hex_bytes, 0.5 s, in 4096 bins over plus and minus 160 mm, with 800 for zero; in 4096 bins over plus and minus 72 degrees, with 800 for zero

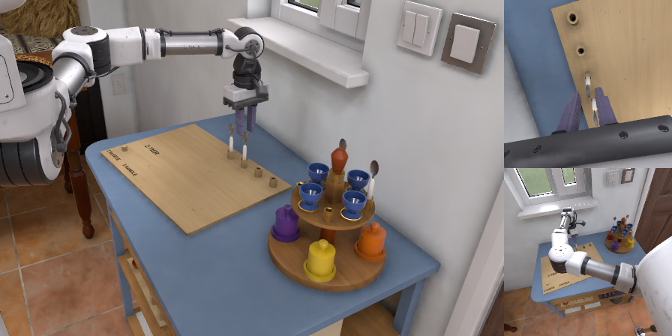R 0 518 1064, 0 100 0, -78 0 -63, 23. Base. Camera 644, 2 51 86, 100 -3 0

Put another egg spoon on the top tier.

7FE800A867FF7FE7E7FF1800800800
